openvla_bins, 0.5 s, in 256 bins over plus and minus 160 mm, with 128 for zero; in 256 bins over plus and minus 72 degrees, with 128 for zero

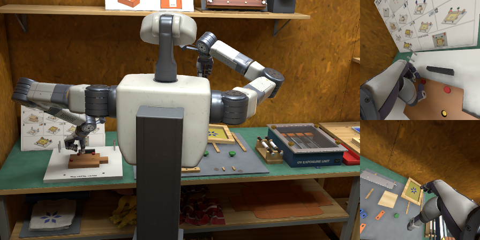R 96 -189 1798, -4 93 36, 4 -36 93, 96, tips 15 -12 123, 21 106 124, 4 106 125, -13 107 122, -28 104 102. L -490 160 1824, -4 93 36, 80 24 -55, 6, tips 17 -32 106, 18 -63 108, 6 -44 74, -10 -40 66, -22 -39 59. Base. Camera 869, 4 -93 -36

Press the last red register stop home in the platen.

128 128 128 128 128 128 255 128 128 128 128 128 128 128 128 128 128 128 128 128 128 128 123 129 107 128 118 124 0 128 124 127 128 132 128 128 128 128 128 128 128 128 128 128 128 128 128
